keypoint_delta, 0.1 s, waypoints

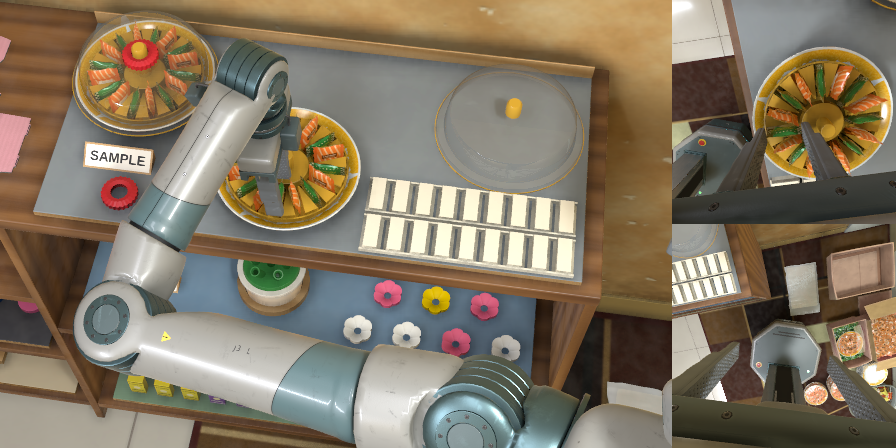R 426 1068 575, 0 100 0, 88 0 -47, 128. L -97 1316 838, 6 100 -1, 15 0 99, 51. Base. Camera 2213, -1 86 51, 100 1 0

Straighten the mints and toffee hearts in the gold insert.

R501500500500500499500500499 L496503501506500493507500502 B500500500
